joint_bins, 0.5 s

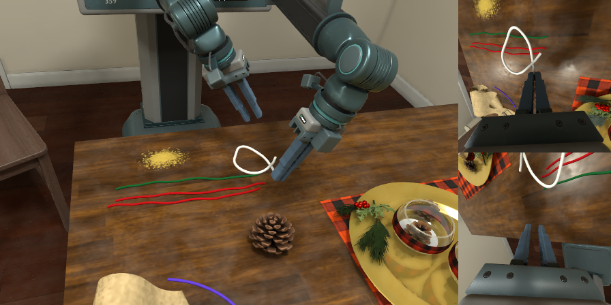R joints -10 104 112 30 -79 -152, 685 58 105, 11 51 -85, -34 -79 -52, 16. L joints -1 193 220 21 -93 7, 848 64 85, -7 -36 -93, -11 93 -35, 3. Torso joints 579. Camera 1261 -184 542, -71 25 -66, 26 96 8

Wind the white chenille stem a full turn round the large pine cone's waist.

138 123 122 130 123 125 49 129 134 134 121 141 193 0 128
